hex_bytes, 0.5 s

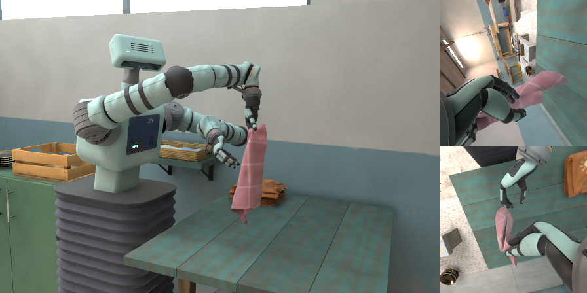R 112 151 1277, 13 46 -88, 6 88 47, 0, tips 11 36 105, 18 45 106, 3 42 107. L 58 279 1345, 77 55 -31, 35 4 94, 22, tips 13 -22 105, 18 -57 105, 3 -57 105. Base. Camera 1324, 0 16 99, 100 -3 0

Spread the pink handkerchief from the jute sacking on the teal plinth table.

8027FF803800800800FFC8008008008008008008008008007E170B7AC88B64A8F0B97800800800800800800800800800800800800
